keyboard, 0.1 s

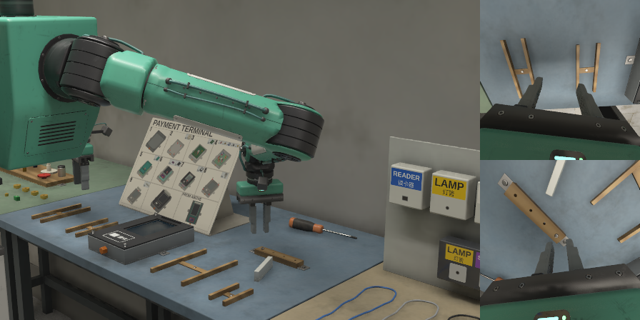R 49 566 1607, 0 100 0, -97 0 -23, 22. L -463 517 1867, -1 100 0, 51 1 -86, 60. Base. Camera 638, 0 23 97, 100 0 0

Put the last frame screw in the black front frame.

R> d1 f8
